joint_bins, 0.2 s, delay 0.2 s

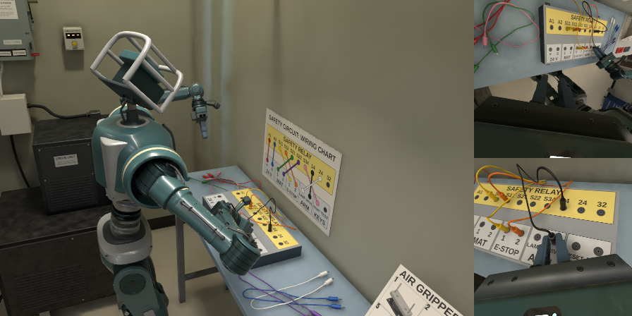R joints 52 53 -93 131 6 -59 73, 400 -112 936, 66 31 -69, 43 -90 0, 13. L joints 80 84 -69 104 122 -89 11, 385 345 1144, 1 -53 -85, -20 -83 52, 21. Torso joints 490. Base. Camera -130 -1184 1774, 37 83 -42, 92 -39 3

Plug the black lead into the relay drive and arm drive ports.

127 127 125 124 123 130 131 0 128 128 128 128 128 128 128 49 128 128 128 128
